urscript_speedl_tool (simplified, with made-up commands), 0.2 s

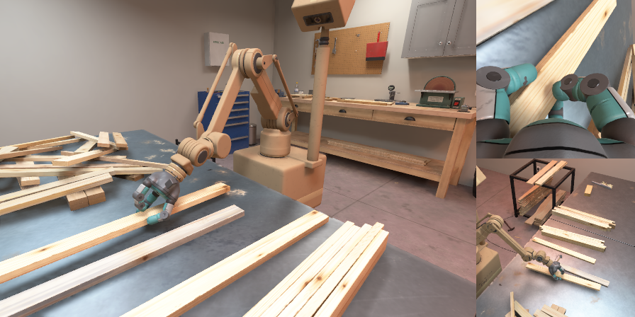R -258 347 591, -57 59 -57, -82 -40 40, 33, tips 0 -35 118, 7 4 105, -33 19 119. Camera 404, 0 32 95, 100 0 0

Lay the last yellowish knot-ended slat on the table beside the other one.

speedl(in_tool([0.058, 0.033, -0.049, 0.00, 0.00, 0.00]), a=5)
rq_move(220)
set_thumb([0.000, 0.000, 0.000])
set_index([0.000, 0.000, 0.000])
set_middle([0.000, 0.000, 0.000])
